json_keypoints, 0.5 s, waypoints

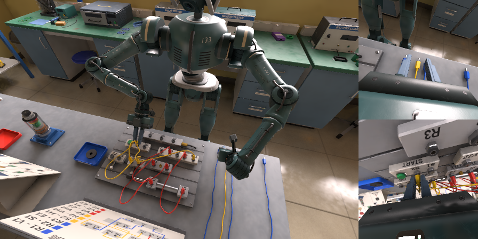R 482 -159 64, 66 0 -75, 0 100 0, 13. L 401 259 50, -76 -5 -65, -5 100 -2, 36. Base. Camera 860 141 710, -65 -17 -74, -27 96 1
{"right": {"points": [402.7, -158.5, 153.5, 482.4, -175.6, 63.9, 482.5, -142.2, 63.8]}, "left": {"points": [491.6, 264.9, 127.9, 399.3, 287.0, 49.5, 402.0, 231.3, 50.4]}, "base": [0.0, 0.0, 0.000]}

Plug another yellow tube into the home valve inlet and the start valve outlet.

{"right": {"points": [405.1, -157.8, 155.5, 483.7, -179.9, 65.0, 483.9, -136.6, 64.9]}, "left": {"points": [491.8, 264.9, 128.4, 399.4, 287.0, 49.9, 402.2, 231.3, 50.9]}, "base": [-0.1, 0.0, 0.000]}
